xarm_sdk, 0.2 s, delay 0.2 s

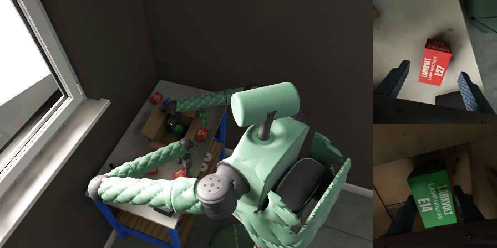R 764 -181 47, -3 -1 -100, 34 -94 0, 57. L 490 39 96, 5 16 -99, -95 31 0, 76. Base. Camera -194 612 1597, 46 -43 -77, -74 -67 -7
right.set_servo_cartesian([763.7, -181.4, 46.9, -179.8, 1.5, 19.8])
right.set_gripper_position(437)
left.set_servo_cartesian([490.0, 39.1, 95.8, -179.9, 9.9, -107.8])
left.set_gripper_position(587)
base.move(0.0, 0.0, 0.0)

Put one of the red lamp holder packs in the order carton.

right.set_servo_cartesian([762.9, -181.5, 69.2, -179.8, 1.5, 19.8])
left.set_servo_cartesian([491.5, 42.3, 74.7, -179.9, 9.9, -107.8])
base.move(0.0, -0.1, 0.0)
